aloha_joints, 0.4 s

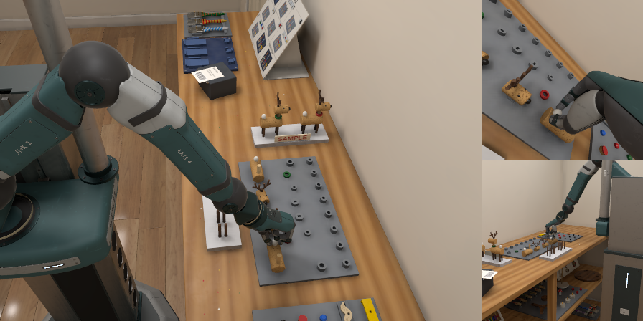R joints -88 43 109 -10 -2, 63 574 877, 2 1 -100, 0 100 1, 3, tips 17 34 124, 16 59 125, 7 44 67. Torso joints 673. Base. Camera 595 404 1707, -70 10 -71, 13 99 2
[-1.541, 0.748, 1.904, -0.168, -0.037, 0.03, 0.017, 0.034, 0.124, 0.016, 0.059, 0.125, 0.007, 0.044, 0.067, 0.673, 0.000, 0.000, 0.000]

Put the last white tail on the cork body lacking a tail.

[-1.541, 0.726, 1.909, -0.151, -0.037, 0.11, 0.017, 0.028, 0.124, 0.016, 0.065, 0.125, 0.007, 0.044, 0.067, 0.673, 0.000, 0.000, 0.000]
